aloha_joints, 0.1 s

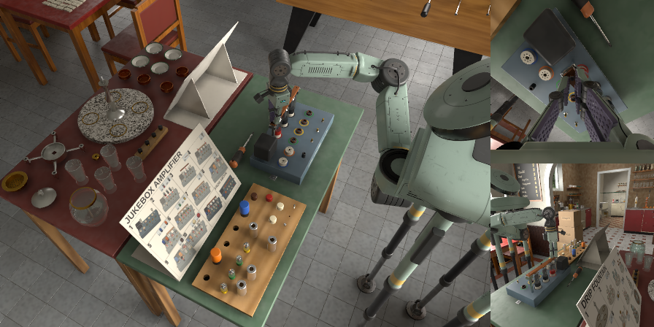R joints 72 114 -79 100 116 -96 161, 678 -143 161, 0 0 -100, 77 -64 0, 8. Torso joints 621. Base. Camera 303 780 1189, 29 -53 -79, -89 -46 -2
[1.265, 1.982, -1.373, 1.746, 2.016, -1.679, 2.809, 0.07, 0.621, 0.000, 0.000, 0.000]

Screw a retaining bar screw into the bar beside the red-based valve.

[1.264, 1.983, -1.370, 1.744, 2.017, -1.682, 2.810, 0.00, 0.621, 0.000, 0.000, 0.000]
